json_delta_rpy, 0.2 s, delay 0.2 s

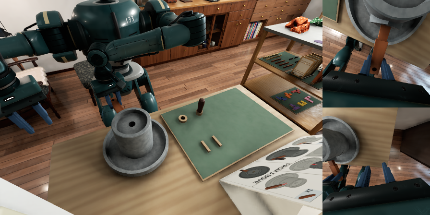R 398 -301 227, 1 3 -100, 27 -96 -3, 34. L 285 -93 119, 0 1 -100, 16 -99 -1, 27. Base. Camera 772 -113 535, -65 30 -70, 43 90 -2

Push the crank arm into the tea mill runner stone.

{"left": {"position": {"x": 4.2, "y": 0.9, "z": 0.0}, "grip": 0.00}}
